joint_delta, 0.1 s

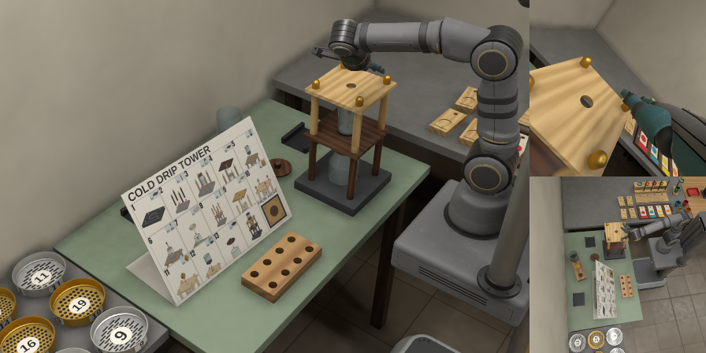R joints -11 2 1 101 -36 88 108, 414 -32 373, 0 0 -100, -2 -100 0, 25, tips 47 87 63, 22 120 82, 4 129 86. Torso joints 575. Base. Camera -258 1199 1237, 48 -61 -63, -79 -61 -1

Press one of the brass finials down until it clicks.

R492501506528465483525499t500500500i500500500m500502498 B500500500
